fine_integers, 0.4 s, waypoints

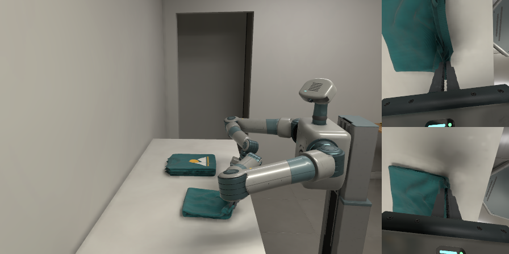R 449 -100 69, 34 2 -94, -94 0 -34, 6. L 452 103 69, 34 -2 -94, -94 0 -34, 7. Base. Camera 475 1343 819, 14 -95 -27, -99 -14 -1
44897,-10028,6889,-20285,20244,-3383,638,45185,10252,6912,-20367,20424,-3731,657,0,0,0

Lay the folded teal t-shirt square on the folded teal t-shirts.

47944,-9979,22435,-20547,20522,-2881,601,47885,10278,22464,-20654,20699,-3333,553,0,-2,0
